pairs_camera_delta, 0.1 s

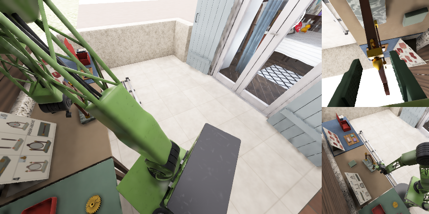R -588 -45 713, -43 -10 90, -84 41 -35, 48. Base. Camera 758, 0 -65 -76

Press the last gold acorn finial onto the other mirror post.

position x=+20 y=-7 z=-31 rotation rx=-1.5 ry=+0.1 rz=+3.2 grip=+40
